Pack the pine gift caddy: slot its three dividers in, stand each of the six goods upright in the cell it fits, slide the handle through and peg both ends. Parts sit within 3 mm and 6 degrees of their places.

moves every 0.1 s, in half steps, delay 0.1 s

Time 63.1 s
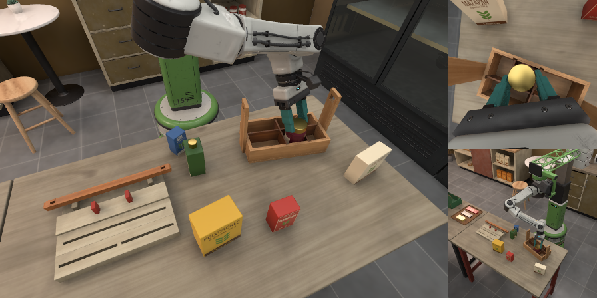C548 R553620377527591468423500436052e477534349

hold
R498498502500500500511
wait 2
R500498500
hold
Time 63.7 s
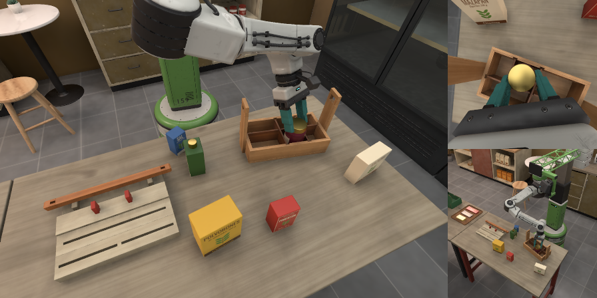C548 R553620377527591468423500436056e477534349

hold
hold
hold
R496488504
R491472509500500500520
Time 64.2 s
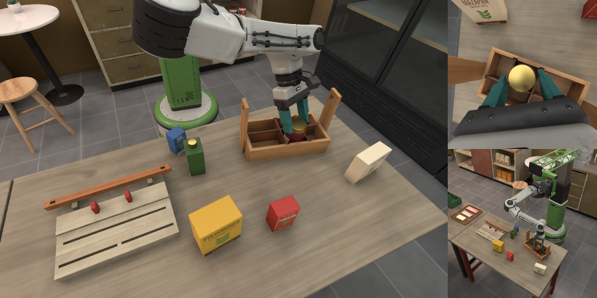C548 R553619377527591468423500436063e477534349

R482454506
R478444496500502500500
R470450465504506500500
R467464431506510497500
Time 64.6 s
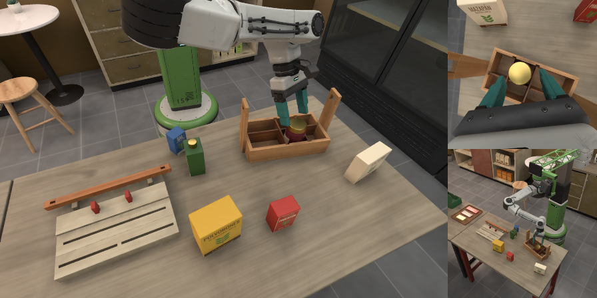C548 R549610377527591468423501437079e470527348

R467478409508512497500e411468495
R470488402508512495500e418474500
R470496398506512495500
R470498398500514498500
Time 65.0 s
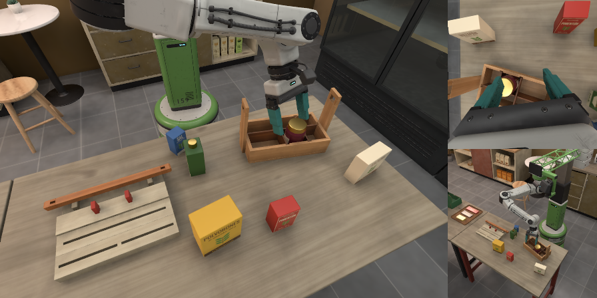C548 R542606358527592470417506444083e453522348

R472498396496518500500
R472502396496520502500
R472508396494520505500
R474516400495518507500
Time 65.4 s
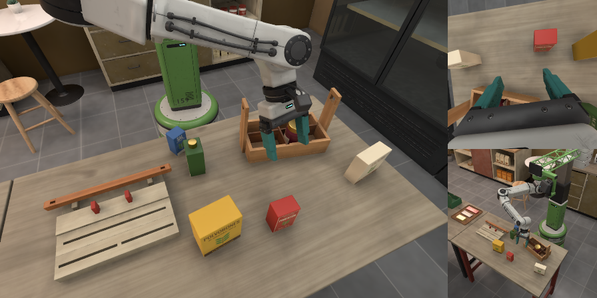C548 R536606336522591466411504455083e447522349

R481528411497516506500
R487536425498514504500
R495536448
R499528472
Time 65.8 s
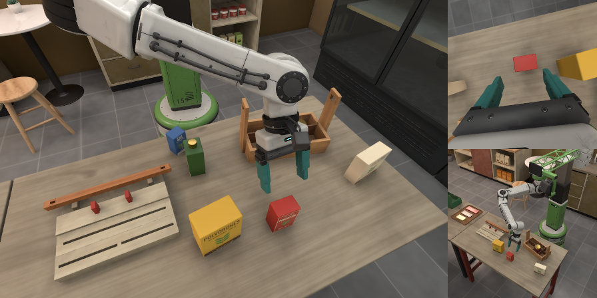C548 R532612318514591462406500465083e449526349

R501516490
hold
hold
hold
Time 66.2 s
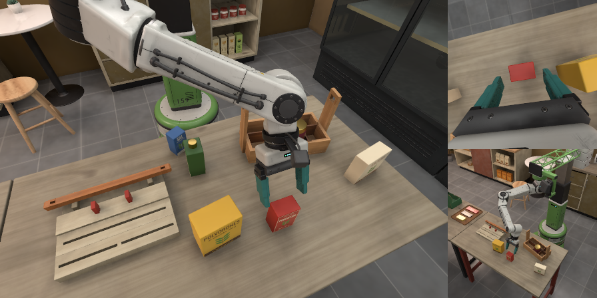C548 R532615316514591462406500465083e449528349

hold
R502506498
R503516494
R505528489
R505532487500502500460e518514498
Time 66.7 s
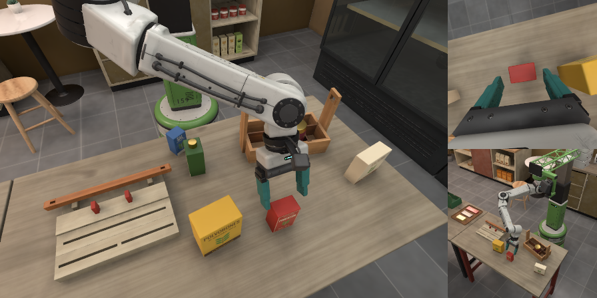C548 R533619315514591462406500465083e450530349

R505530487500502500460e514516501
R505520491500500500460e510516501
R502510496e504510502
Re502504500
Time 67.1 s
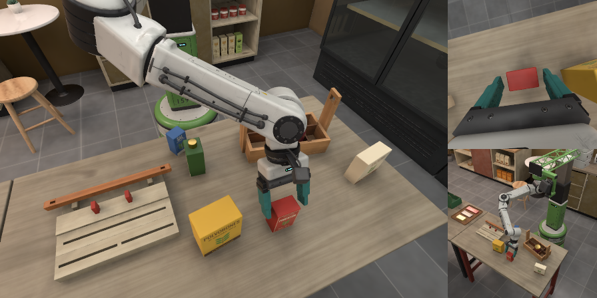C548 R534624313514591462406500466077e453533349

R500498498500500500460
R500500500500500500460
R500498500500500500460
R500498500500500500490
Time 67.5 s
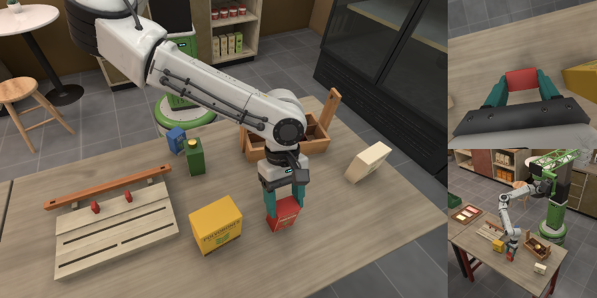C548 R534624312514591462406500466058e453533349

R500498500500500500490
R500498502500500500490
hold
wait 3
R500484500
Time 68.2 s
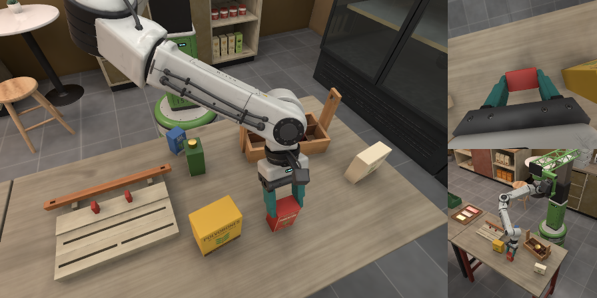C548 R534624313514591462406500465058e453533349

R501466506
R504444526
R511432551500502500500
R515432573500506500500
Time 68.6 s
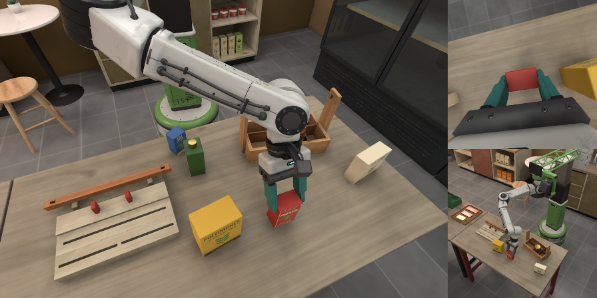C548 R535615316514591462406500466058e452526348

R519438589500508500500
R521446596500508500500
R522452600500506500500
R520456603500506502500e542472498
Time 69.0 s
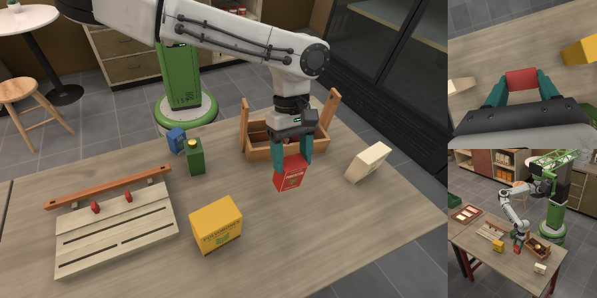C548 R539603335512591461404500471058e456519348

R522454602500508502500e552470499
R522456602500508500500e556474501
R522458602500508500500e560480502
R522458602502508500500e571480507
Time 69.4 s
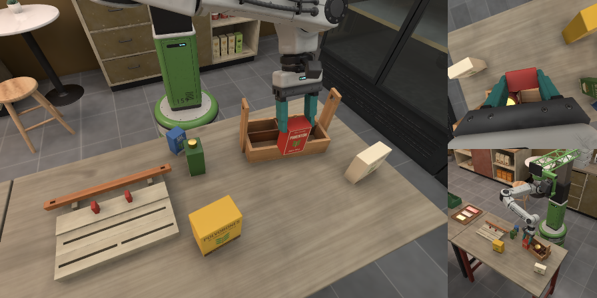C548 R543594356510591460403500476058e467514348

R522462604500506500500e579486510
R522472606500506500500
R522488604500506502500
R519514589500506502500
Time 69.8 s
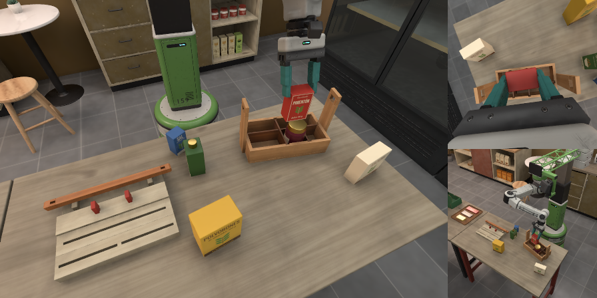C548 R548587378508591460402500481058e485512350

R515536571500504500500
R508544541
R504538518
R500522504502500500500
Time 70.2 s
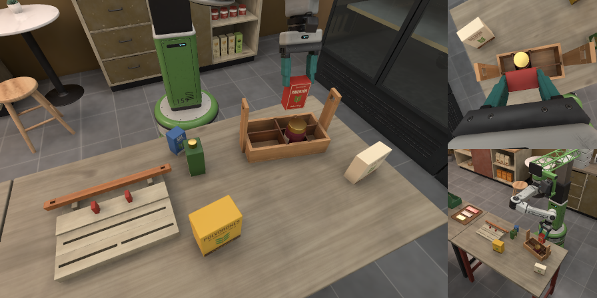C548 R551594391507591459401500483058e496519353

hold
hold
hold
R500510502
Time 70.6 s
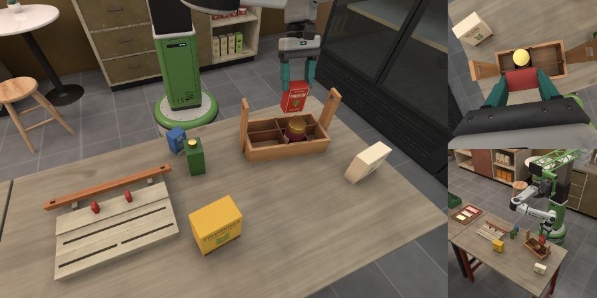C548 R551596391507591460401500483058e496520353

R500524502498502500500
R500542502
R500554500
R500554500
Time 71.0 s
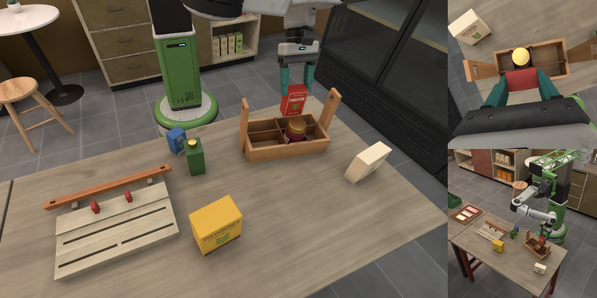C548 R551603391506591459401499484058e498525354

R500548500
R500544500
R500544500
R498544502
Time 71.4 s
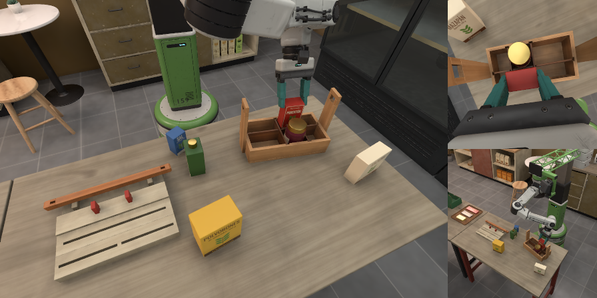C548 R551613391506591459401499484058e498532355

R498538502
R500528500
R500518500
R500510500
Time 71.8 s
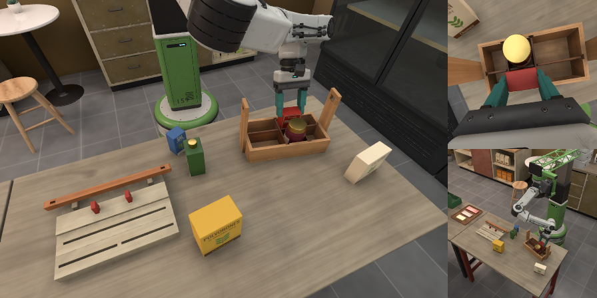C548 R551621391506591459401500484058e499536355

hold
hold
R500500500500500500511
hold
hold
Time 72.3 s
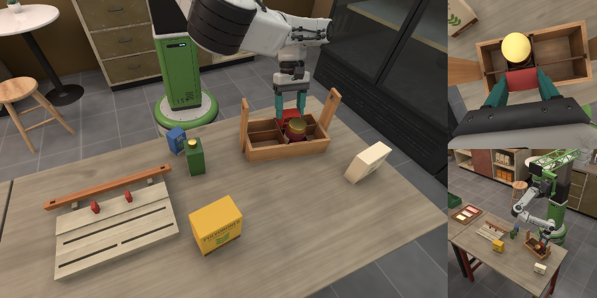C548 R551622391506591459401500484059e499536355

hold
hold
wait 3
R499484506
R497468514500500500494
